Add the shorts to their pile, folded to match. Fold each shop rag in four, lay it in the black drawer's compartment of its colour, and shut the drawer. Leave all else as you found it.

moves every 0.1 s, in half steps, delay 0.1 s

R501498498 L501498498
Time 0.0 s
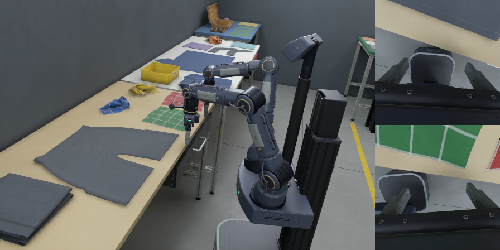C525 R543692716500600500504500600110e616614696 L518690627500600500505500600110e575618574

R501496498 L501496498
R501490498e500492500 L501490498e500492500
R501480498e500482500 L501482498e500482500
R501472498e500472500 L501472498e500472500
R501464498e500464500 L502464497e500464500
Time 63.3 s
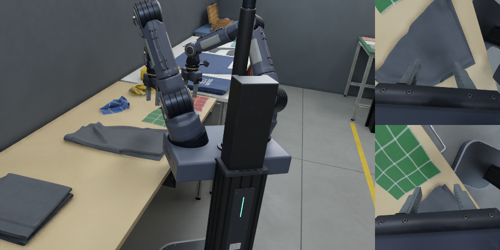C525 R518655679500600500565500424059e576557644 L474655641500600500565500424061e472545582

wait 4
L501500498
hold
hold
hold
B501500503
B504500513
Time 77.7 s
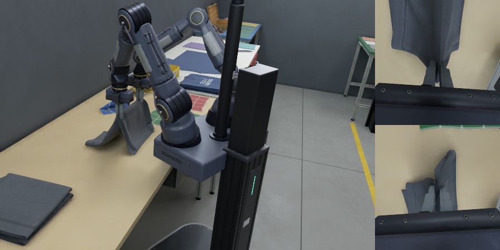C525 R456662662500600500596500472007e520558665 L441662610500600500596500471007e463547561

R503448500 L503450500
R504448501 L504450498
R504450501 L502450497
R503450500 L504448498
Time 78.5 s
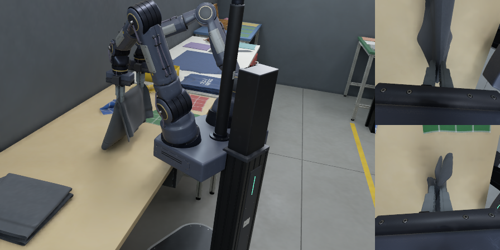C525 R457643662500600500596500472007e528552663 L441643610500600500596500471007e472543551

R502484501 L503486500
hold
L501498498
hold
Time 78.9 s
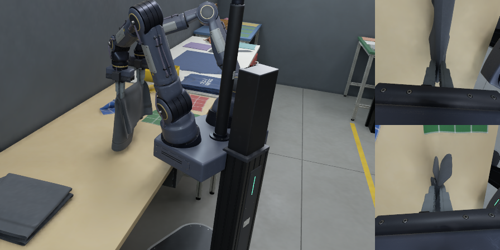C525 R457639662500600500596500472007e529552663 L441639610500600500596500471007e473543550

hold
hold
hold
hold
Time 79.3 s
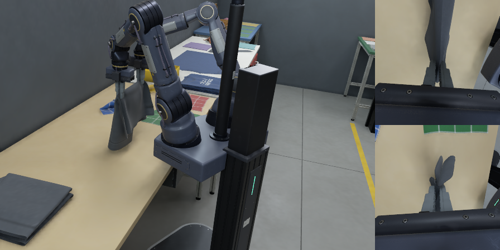C525 R457639662500600500596500472007e529552663 L441639610500600500596500471007e473543549

hold
hold
hold
hold
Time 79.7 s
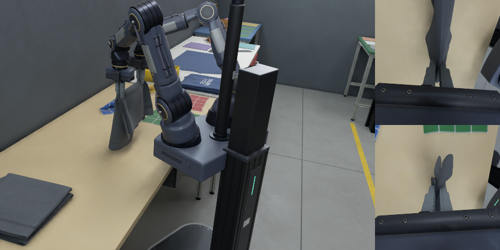C525 R457639662500600500596500472007e529552663 L441639610500600500596500471007e473543549

hold
hold
hold
hold
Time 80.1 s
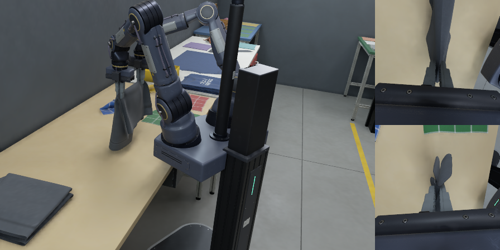C525 R457639662500600500596500472007e529552663 L441639610500600500596500471007e473543549

hold
hold
hold
hold
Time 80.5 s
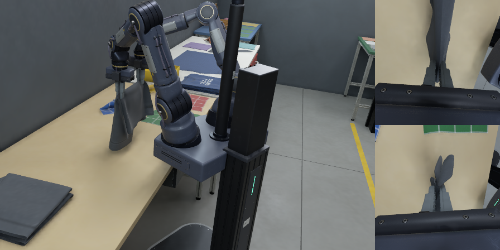C525 R457639662500600500596500472007e529552663 L441639610500600500596500471007e473543549

hold
hold
hold
hold
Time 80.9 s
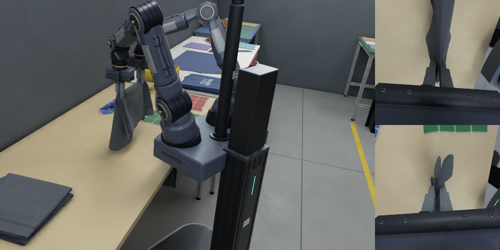C525 R457639662500600500596500472007e529552663 L441639610500600500596500471007e473543550

hold
hold
hold
hold
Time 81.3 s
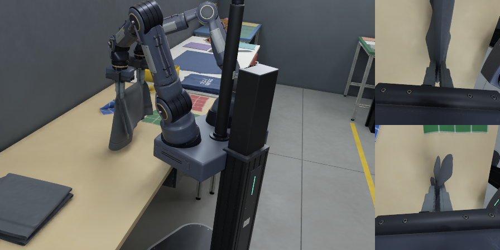C525 R457639662500600500596500472007e529552663 L441639610500600500596500471007e473543550

hold
hold
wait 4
R496498505499498502500 L502496501500496503500
R487496507499494504500 L499494504501492506500
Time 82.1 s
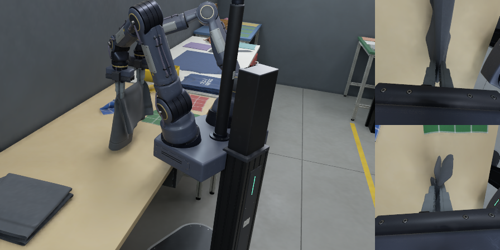C525 R456639662500600499596500472007e529552663 L441639610500600500596500472007e474543549

R477494513499490507500 L498492509499490507500
R473492515499486507500 L497490510498488509500
R469490516499486507500 L497490510498486509500
R468490515500484510500 L497490510500484510500
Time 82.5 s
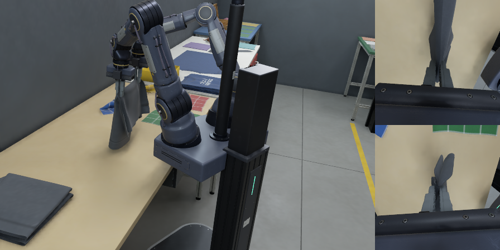C525 R451638664496600498598503479007e528553664 L440638612495600499598505479007e474543550

R468490515500484510500 L496490512500484510500
R468488515500484510500 L497488513500484510500
R468488515500484510500 L497488513498484509500
R467488512500484510500 L497490513498484509500
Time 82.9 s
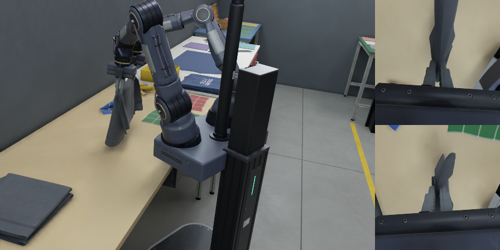C525 R443636668489599497599511492007e525556667 L439636615488599498599512492007e473543552

R467490512500484510500 L496490512500484510500
R467490512500484510500 L497488513500484510500
R467490512500484510500 L497488513499484512500
R467488512499484512500 L497490513498484509500
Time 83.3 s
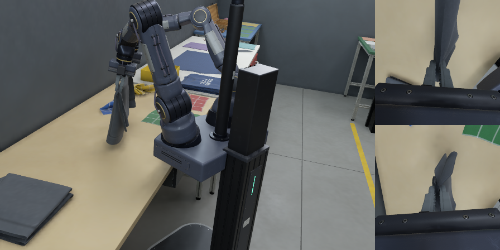C525 R437635670484599495599516501007e523558668 L438634618483598496598517502007e473543553

R467488512499486512500 L497490513498484509500
R467490512498486509500 L496488515500484510500
R469490511498484509500 L496488515500484510500
R469488511500484510500 L496490515500484510500
